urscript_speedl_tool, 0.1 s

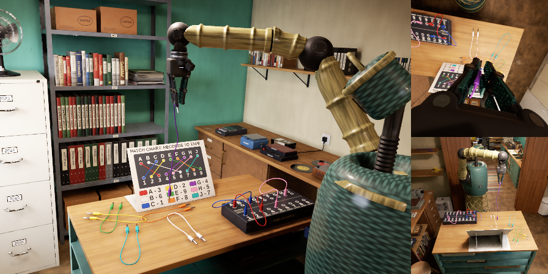R -93 201 1270, 1 100 0, -92 0 -38, 12. Camera 1575, 1 26 97, 100 -5 0

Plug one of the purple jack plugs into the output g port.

speedl(in_tool([0.000, 0.000, 0.000, 0.00, 0.00, 0.00]), a=5)
rq_move(255)
